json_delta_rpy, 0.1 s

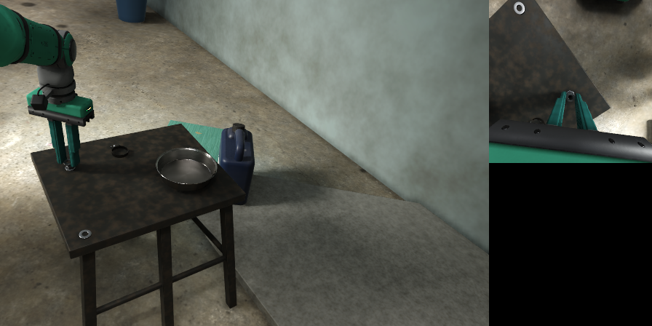R 614 -119 453, 0 0 -100, 0 100 0, 23. Camera -79 -600 1054, 81 7 -58, 19 -97 15

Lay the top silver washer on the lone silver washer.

{"arm": {"position": {"x": -8.7, "y": -6.3, "z": 8.3}, "grip": 0.15}}
